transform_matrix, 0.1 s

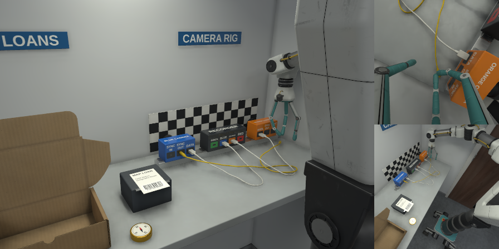R 638 -501 57, -5 0 -100, 100 3 -5, 40, tips 0 -69 199, 5 3 199, -4 0 198. Base. Camera -184 349 481, 85 -41 -33, -43 -90 1
matrix: -0.029 0.998 -0.054 0.638 1.000 0.029 -0.003 -0.501 -0.002 -0.054 -0.999 0.057; gripper: 0.040; thumb: 0.000 -0.069 0.199; index: 0.005 0.003 0.199; middle: -0.004 0.000 0.198
base: 0.000 0.000 0.000

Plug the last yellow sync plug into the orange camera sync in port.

matrix: 0.162 0.985 -0.055 0.629 0.987 -0.162 0.008 -0.492 -0.001 -0.055 -0.998 0.046; gripper: 0.037; index: 0.003 0.001 0.198; middle: -0.003 0.001 0.198
